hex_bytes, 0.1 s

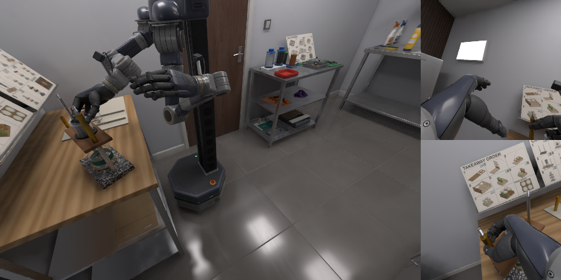R -433 258 459, -5 58 -81, -100 0 6, 12, tips 15 32 124, 23 59 125, 6 58 125, -10 43 56, -22 42 51. L -188 165 441, -95 26 -17, 6 68 73, 96, tips 15 12 123, 21 -106 124, 4 -106 125, -13 -107 122, -28 -104 102. Base. Camera 1385, -3 62 78, 100 5 0

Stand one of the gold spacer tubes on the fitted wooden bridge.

800800800800800800FFF7EF7B281981083181780582780F800800800800800800800800800800800800000800800800800800800800800800800800800800800800800800800
